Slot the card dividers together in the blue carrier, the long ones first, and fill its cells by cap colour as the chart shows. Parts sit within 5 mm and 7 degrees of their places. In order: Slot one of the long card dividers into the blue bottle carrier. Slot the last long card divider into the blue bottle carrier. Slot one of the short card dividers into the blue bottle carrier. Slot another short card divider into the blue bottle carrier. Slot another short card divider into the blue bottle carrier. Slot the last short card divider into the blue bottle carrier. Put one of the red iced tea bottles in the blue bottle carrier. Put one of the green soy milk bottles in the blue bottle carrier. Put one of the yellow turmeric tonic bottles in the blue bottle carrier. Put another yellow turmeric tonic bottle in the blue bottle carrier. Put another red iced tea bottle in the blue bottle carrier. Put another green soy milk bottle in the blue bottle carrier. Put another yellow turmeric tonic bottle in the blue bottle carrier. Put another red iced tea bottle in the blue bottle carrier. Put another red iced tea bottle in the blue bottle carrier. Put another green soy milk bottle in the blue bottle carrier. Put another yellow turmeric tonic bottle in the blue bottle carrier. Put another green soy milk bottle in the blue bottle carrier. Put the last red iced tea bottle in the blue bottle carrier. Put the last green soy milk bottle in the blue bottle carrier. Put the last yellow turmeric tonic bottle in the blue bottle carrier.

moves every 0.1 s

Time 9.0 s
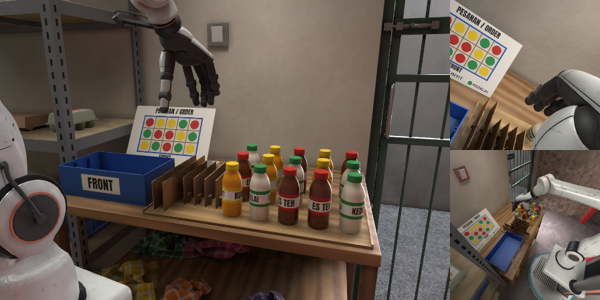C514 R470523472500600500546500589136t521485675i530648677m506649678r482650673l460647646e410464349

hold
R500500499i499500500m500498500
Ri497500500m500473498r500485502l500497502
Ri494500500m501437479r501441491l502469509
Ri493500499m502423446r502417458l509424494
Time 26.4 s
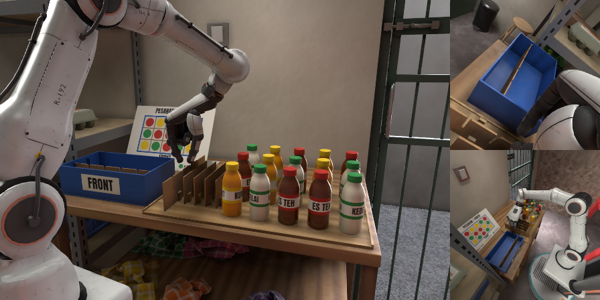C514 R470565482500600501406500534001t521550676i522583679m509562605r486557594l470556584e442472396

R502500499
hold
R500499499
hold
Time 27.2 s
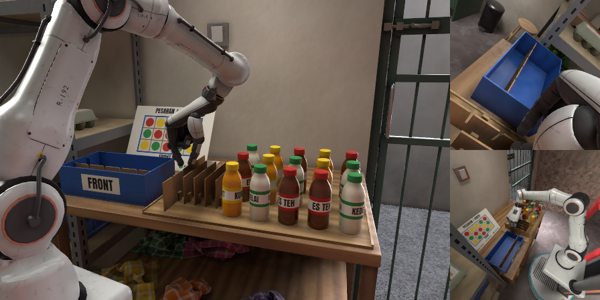C514 R469568482501600500405501532001t521550676i522583679m509562605r486557594l470556584e443473397

R499513498
R499511499
R500507499
R500503499
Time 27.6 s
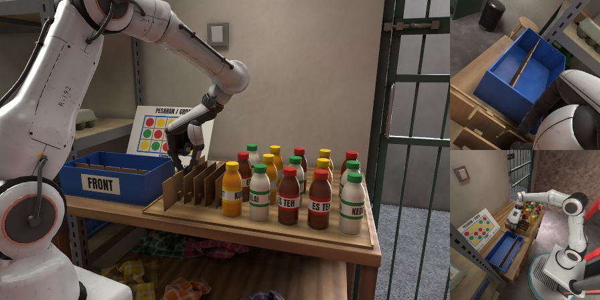C514 R469572482500600500405500532001t521550676i522583679m509562605r486557594l470556584e443473398

hold
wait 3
R499499499
hold
R499499498
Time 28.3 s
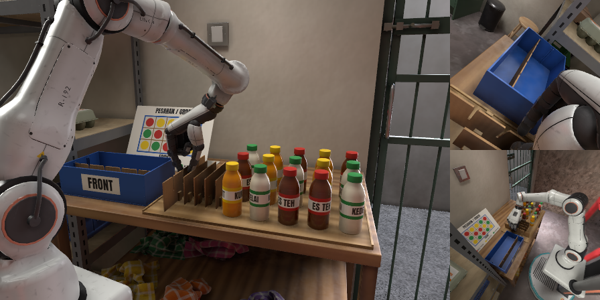C514 R469572482501600500405500532001t521550676i522583679m509562605r486557594l470556584e443473398

hold
hold
R501499499t500502500i500497500
R502499499t500505500i501494500
R502499498i501493500
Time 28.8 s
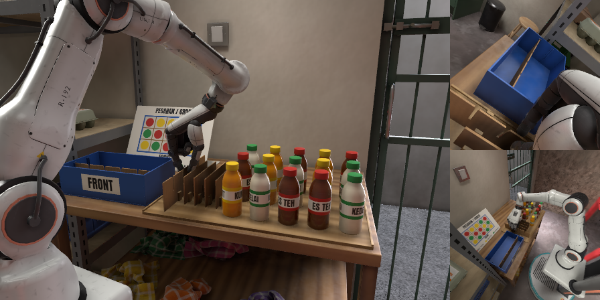C514 R470572482501600500405501532000t521552677i523581679m509562605r486557594l470556584e443473398

R502500498t500504500i501493500
Rt500504500
R500499499t501500500
Rt501506498i502491497m500500499r500500499l500500499
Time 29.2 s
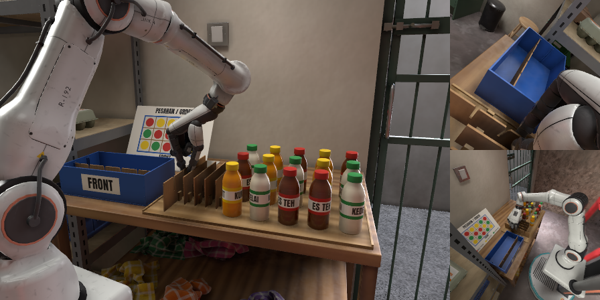C514 R470572482501600500405500532000t521555677i523576679m509562605r486557594l470556584e444473398

Rt501512495i502485494m500500495r500500496l501500496
Rt502518494i503482493
R500498499m500500495r500500496l501501496
R500491499m500500496r500500496l501501496
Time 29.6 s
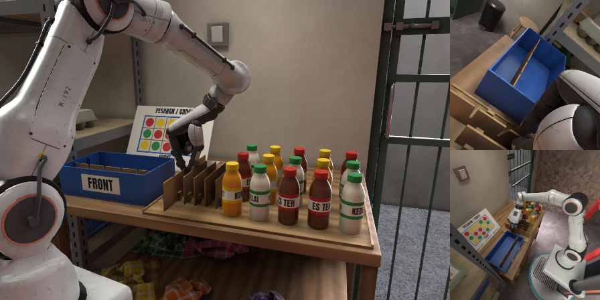C514 R470572482500600500405500532000t522556676i524575678m509562600r486557589l470556580e444473398

R500482499500501500500t501516494i503482493m500500496r500500496
R497468499500502500500m500500496r500501496l500501497
R494457500500505500500m500500496r499501496l500501497
R490455502500509500500m500500496r499501496l500501497
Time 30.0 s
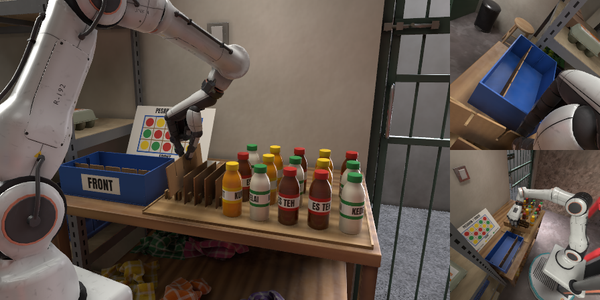C514 R469562482500600500406500534000t521556676i523575678m509562595r486558585l470558576e441471394

R486460503500513501500m500500496r499501496l500501497
R482472504501515501500
R480483504501517501500m500501497r500502498l500501498
R480492504501517501500
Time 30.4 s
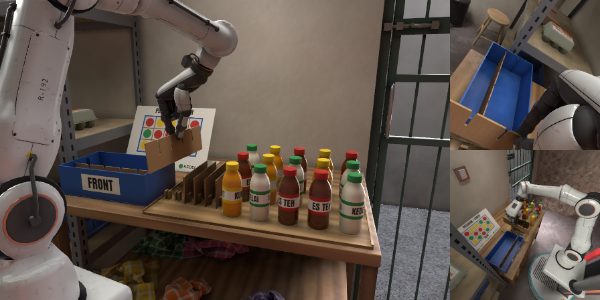C514 R462547484500600501417499556000t521556676i523574678m509562590r486559580l469559573e433467386

R480496504501517500500
R480498504502518500500m500501499r500502499
R480499504502518500500
R480500504502518500500
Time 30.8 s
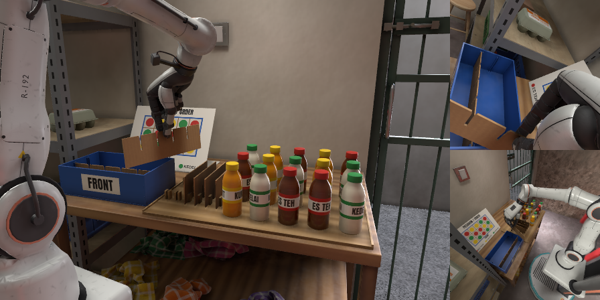C514 R453546486500600501435499576000t521556676i523574678m509564589r486561579l469559572e426464377

R480500504502518500500
R479500504502517500500
R479500504502517499500
R480500504502518499500
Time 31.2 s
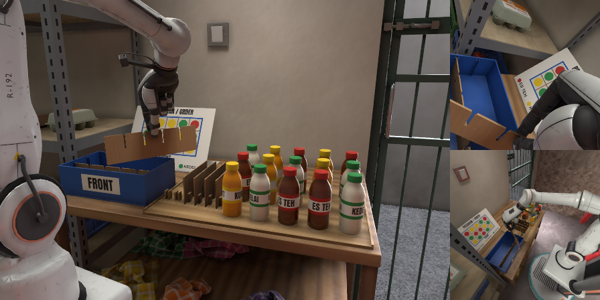C514 R444546489501600503457498590000t521556676i523574678m509564589r486561579l469559572e419462368

R480500504502518499500
R480500504502517500500
R480500504502517500500
R481500504501517499500
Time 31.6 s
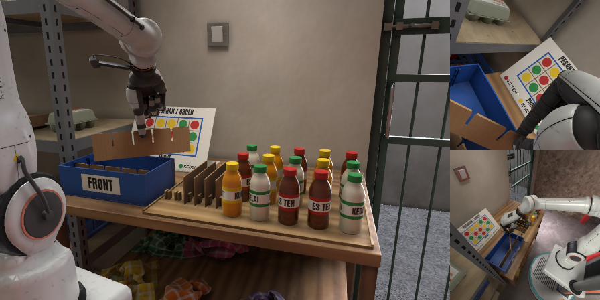C514 R436546491502600504482496598000t521556676i523574678m509564589r486561579l469559572e416462360

R480500504501517499500
R481500505501516499500
R481500504501516499500
R481499505501517499500t503516495
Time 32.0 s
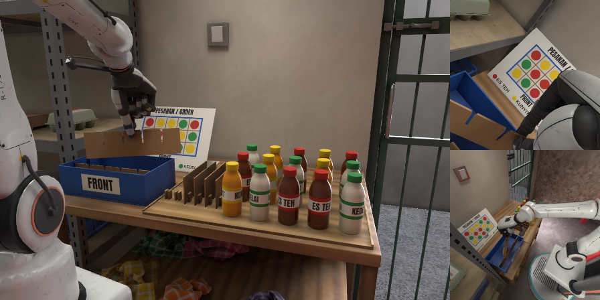C514 R427546494504600504507496600000t521556676i523574678m509564589r486561579l469559572e417463356

R481499505501517499500
R482500505501517500500
R482499505501516500500
R485499504501513499500
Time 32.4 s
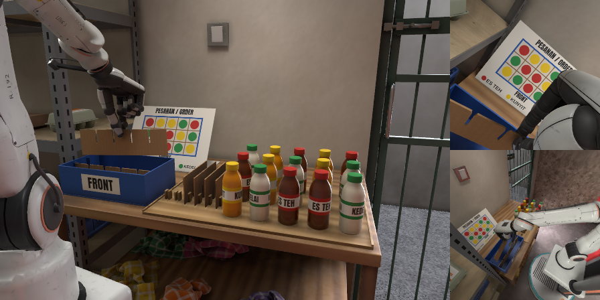C514 R419546496506600504532494594000t521556676i523575678m509564589r486561579l469559572e418462359

R490500502501510499500
R495500501
hold
R501499499499500500500
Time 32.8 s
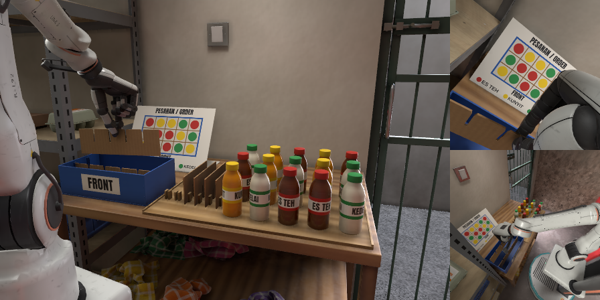C514 R416546497507600505541493591000t521556676i523575678m509564589r486561579l469559572e418462361

R501499499
hold
hold
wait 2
R502499499
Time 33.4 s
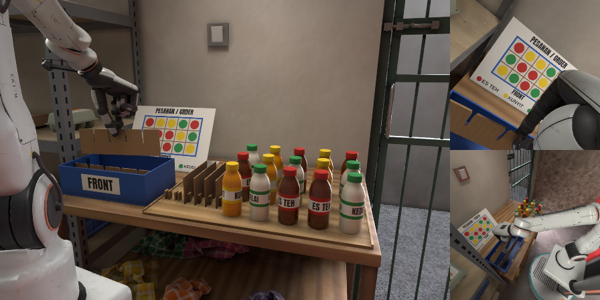C514 R416546497507600504541493591000t521556676i523575678m509564589r486561579l469559572e418462362

hold
hold
R500500500
R501501502501501500500
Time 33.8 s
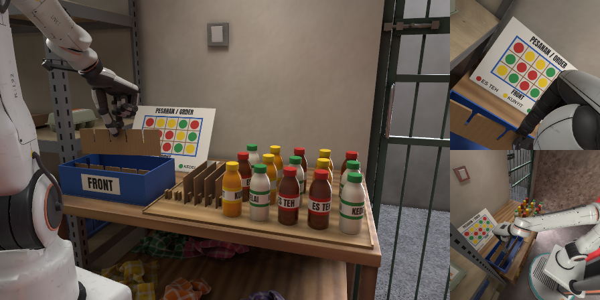C514 R416546497507600504541493591000t521556676i523575678m509564589r486561579l469559572e418462362

R502502504502501500500
R503503506503501499500
R504505508503501499500
R503507505
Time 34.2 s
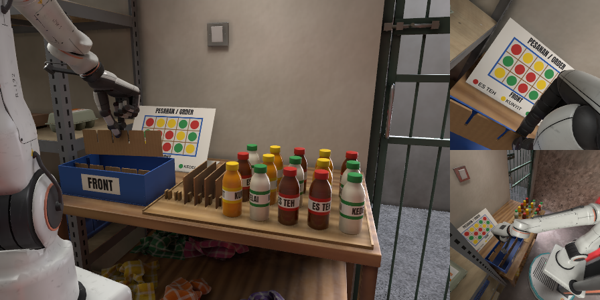C514 R417548500508599507542490590000t521556676i523575678m509564589r486561579l469559572e418462364

R501508502501500500500
R499508500
R498508500
R499507500501500500500
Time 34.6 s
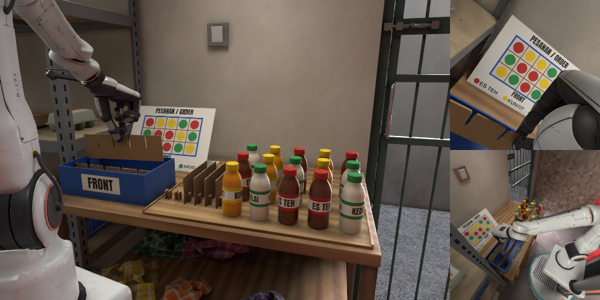C514 R417552501508599508542489590000t521556676i523575678m509564589r486561579l469559572e417462365

R501507499
R503507498501500502500
R504508498501500503500
R503506498501500503500
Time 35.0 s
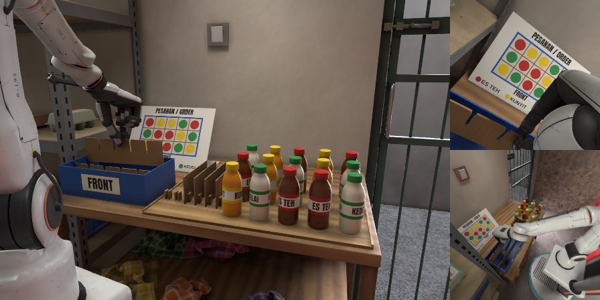C514 R417555501506599509542489590000t521556676i523575678m509564589r486561579l469559572e417462365

R503505498501500502500
hold
hold
hold
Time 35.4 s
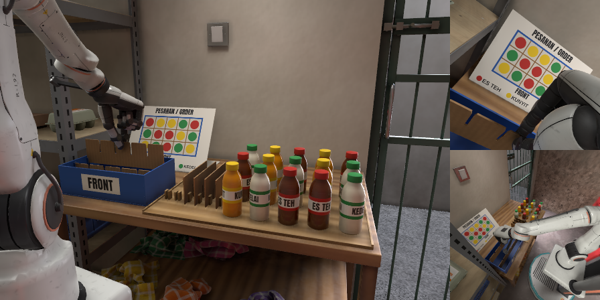C514 R418557501504599510543489590000t521556676i523575678m509564589r486561579l469559572e418462365

hold
R500506500
R500513500
R500521499
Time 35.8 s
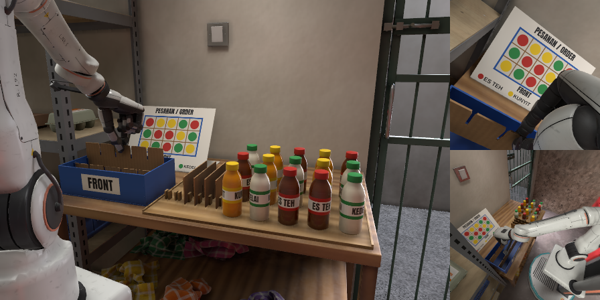C514 R418561501504599510542489590000t521556676i523575678m509564589r486561579l469559572e417462366

R500525499
R501526499
R501523499
R501516499
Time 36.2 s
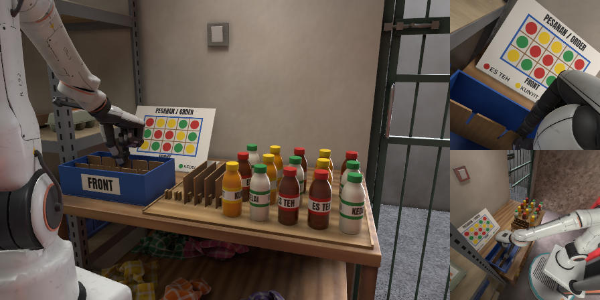C514 R418572501504599510542489590000t521556676i523575678m509564589r486561579l469559572e417463371

R500509499
R500504499t504516494
hold
R501500499
hold
Rt503512496i502487495
Rt501504499i501496499
R501499499t500499500i500501500
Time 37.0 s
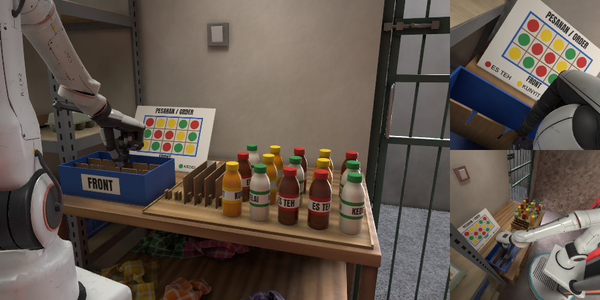C514 R418573501504599510542489590000t521556676i523575679m509564589r486561579l469559572e417463372

Ri500501500
Rt500498500i500501500
Rt500498500i499502500
R500497500t500494500i499507499m500499502r500499502l500499502
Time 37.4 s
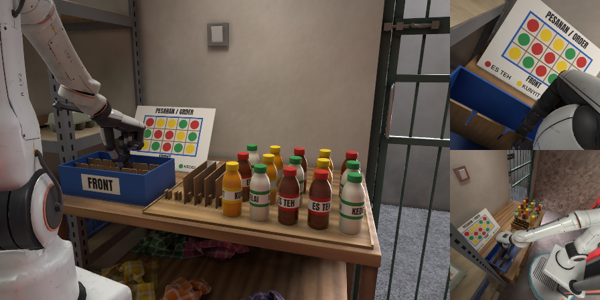C514 R418573501504599510542489590000t521553676i523577679m509564589r486561579l469559572e417463372

R500490499t500494500i499507499m500500503
R501483499500499500500t500496501m500498510r500497508l501497507
R508479496499494500500t501500500m500499506r500498505l501498504
R515478494499489500500m499499509r500496506l501498508
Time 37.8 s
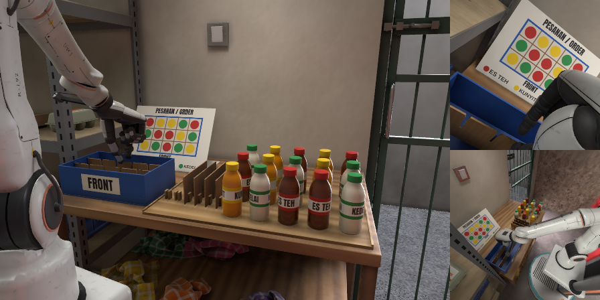C514 R420566500504599509537490592003t521549676i522584678m509562597r486558586l469556578e417462369

R517484493499487501500t500501500m499500508r500497505
R516492494499488501500i500499500l501499505
R516496495500488500500r500500503
R515497494500488500500m500500501r500501502l500500502
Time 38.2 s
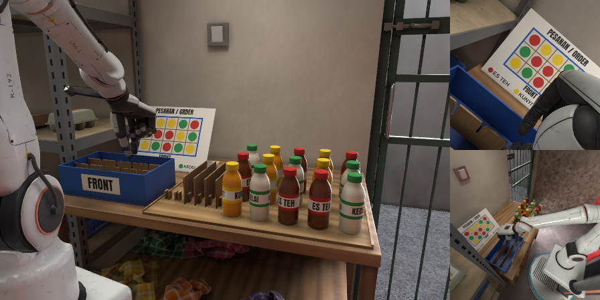C514 R426563498502600509519491598002t521549677i522583678m509562605r486555591l470555584e418462363

R515498494499489500500m500500501
R514498495499490500500r500501502
R514499495499489501500
R515499494499488501500l501500500
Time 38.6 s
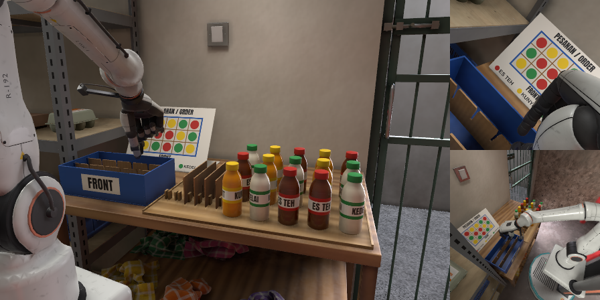C514 R433562495500600507503493600002t521549677i522583678m509562605r486557594l469555585e418462363

R516499494499487500500
R518498494499486500500
R521498493499483500500
R522499492499482500500
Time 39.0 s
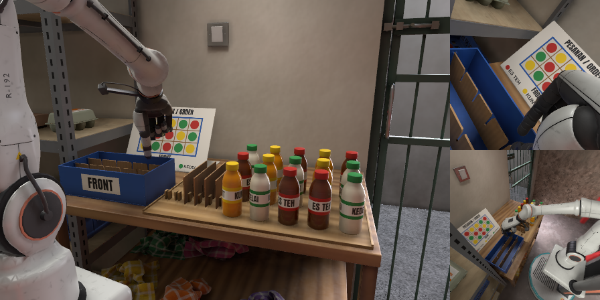C514 R441562493499600506480494598002t521549677i523583678m509562605r486557594l470555585e419462366

R523499492499482500500
R523500492499481500500
R523500492499481500500
R523501492499482499500
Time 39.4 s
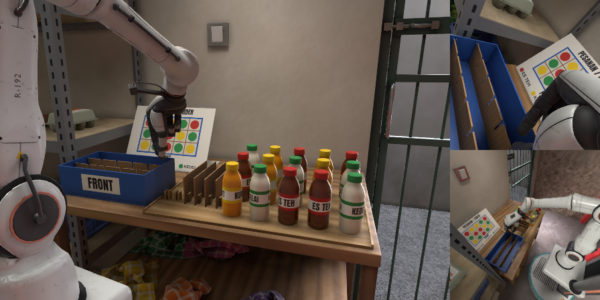C514 R451562489497600505453494588002t521549677i523583678m509562605r486557594l470555585e423463374

R523502491498482499500
R523502491498482499500
R523503491498482499500
R522503491498482499500
